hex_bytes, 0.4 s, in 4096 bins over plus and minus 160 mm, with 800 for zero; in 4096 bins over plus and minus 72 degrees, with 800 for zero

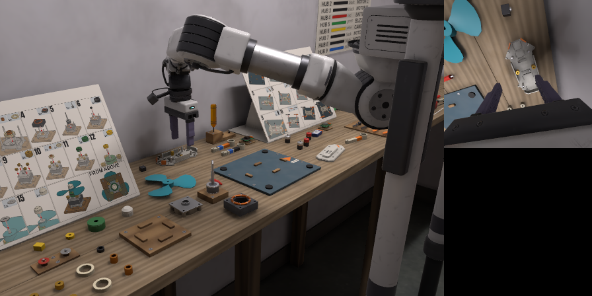R -121 434 1203, 1 100 0, -64 1 77, 70. Base. Camera 504, 0 36 93, 100 0 0

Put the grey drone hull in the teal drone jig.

82E83388E8047FD7545DA800800800
